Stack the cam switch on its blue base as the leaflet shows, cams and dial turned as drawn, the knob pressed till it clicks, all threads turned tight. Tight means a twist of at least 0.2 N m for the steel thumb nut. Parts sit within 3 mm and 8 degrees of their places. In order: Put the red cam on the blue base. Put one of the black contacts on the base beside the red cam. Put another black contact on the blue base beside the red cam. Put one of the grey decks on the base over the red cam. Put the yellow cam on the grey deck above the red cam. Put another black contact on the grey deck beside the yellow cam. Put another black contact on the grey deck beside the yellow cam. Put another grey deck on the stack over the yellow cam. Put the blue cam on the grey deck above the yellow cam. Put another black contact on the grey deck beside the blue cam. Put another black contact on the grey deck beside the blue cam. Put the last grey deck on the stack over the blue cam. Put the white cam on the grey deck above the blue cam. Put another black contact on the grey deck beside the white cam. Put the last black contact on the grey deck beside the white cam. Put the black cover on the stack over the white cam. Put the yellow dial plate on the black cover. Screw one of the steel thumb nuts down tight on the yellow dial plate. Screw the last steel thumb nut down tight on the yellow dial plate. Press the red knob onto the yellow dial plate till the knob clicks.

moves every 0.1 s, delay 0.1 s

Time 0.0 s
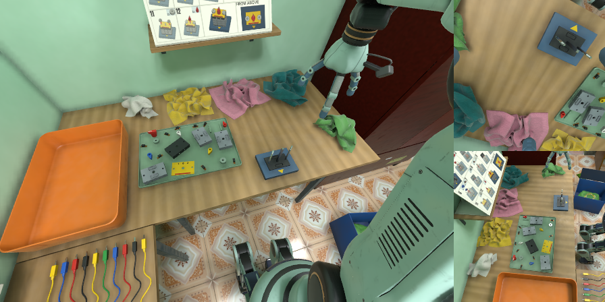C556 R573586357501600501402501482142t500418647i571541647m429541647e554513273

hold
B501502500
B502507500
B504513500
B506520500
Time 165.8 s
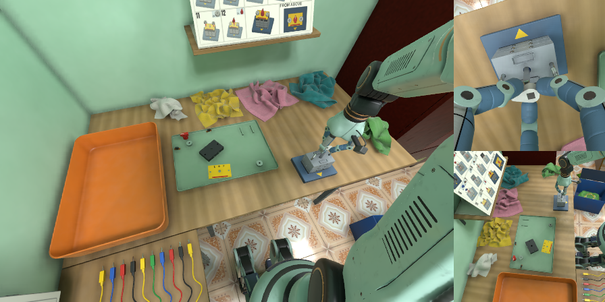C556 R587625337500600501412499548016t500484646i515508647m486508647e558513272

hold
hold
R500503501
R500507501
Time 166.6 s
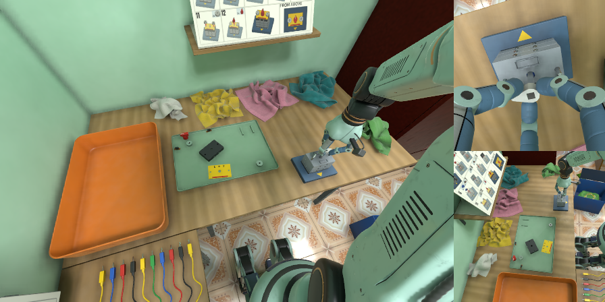C556 R588628337501600500412500547016t500484646i515508647m486508647e558514274

R500500500
Ri497500499
R500500500500499500500
R500504500500496500500
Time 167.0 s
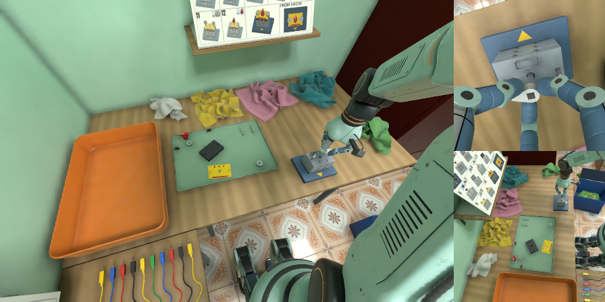C556 R588629337501600500412500547016t500484646i514509647m486508647e558514274

R500508500500493500500i498499499m502498499
R500512500
R500514500
R500513500500503500500m502499499
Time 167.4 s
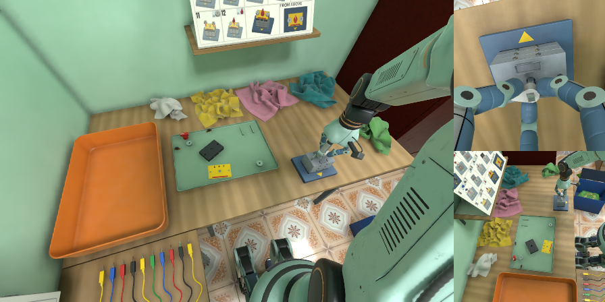C556 R588633337500600500409500541016t500484646i514508646m486508647e559515276

R500510500500507500500
R500505500
hold
hold
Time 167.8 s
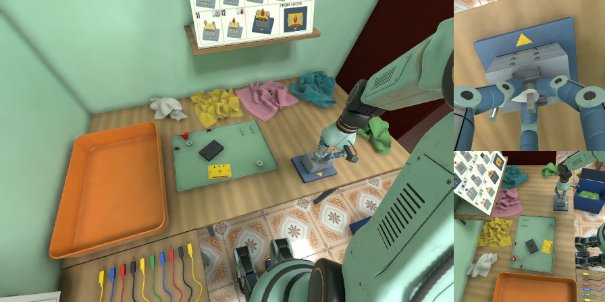C556 R588636337500600500412500547016t500484646i514508646m486508646e560516279

Rt500501500i499500500m501499500
Rt500501500i499500500m500499500
Rt500498500i502501500m498501500
Rt500495500i504502500m496502500
Rt500493500i506504500m494504501
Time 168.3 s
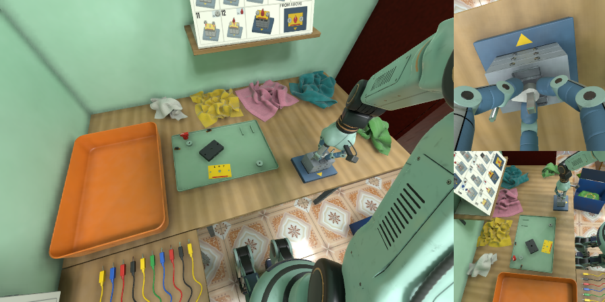C556 R588636337500600500412500547017t500484647i515508647m486508646e560516279

Rt500492500m493504501
Rt500492501i503502500
Rt500493501m499501500
R500495500500498500500t500497501
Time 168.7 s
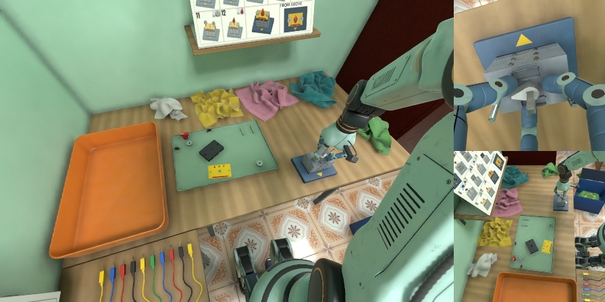C556 R588636337500600500412500547031t500476646i520512647m479512647e560516279

R500487500500493500500t500501500
R495479502500496500500t500503500
R487473505500506500500
R472480511500520500500t500505500i496498500m503498500
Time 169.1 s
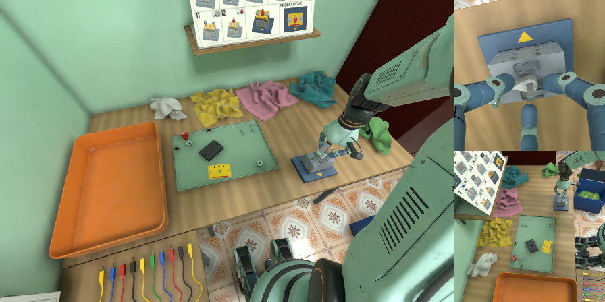C556 R587631338501600500409500542032t500475647i521512647m480512647e559514276

R455497519501535501500t500502499i496500499m503498499
R445509523501543501500t500506498i492496497m508495497
R443513524501545501500t500500501i499500500m501500500
R442513524501546502500t500503499i497498499m504498499
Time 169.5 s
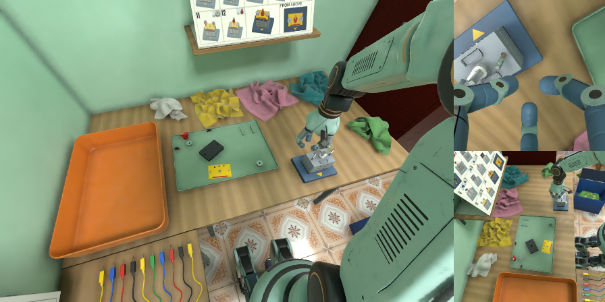C556 R570628345501600501437499578023t500479646i516509645m483510646e554514275

R441513524501547502500t500507498i492496497m507496497
R442513524501547502500t500500501i502501501m498501501
R443513523502545503500
R442513524502545503500
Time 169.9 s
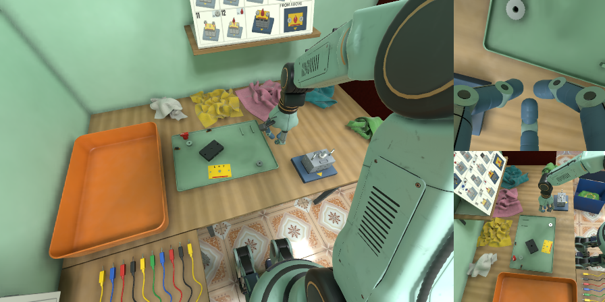C556 R544633355500600503502497600013t500484645i512507644m488507644e548519284

R443512524501545503500t500499500
R442513524501546503500
R443513523501546503500
R442513524501546504500
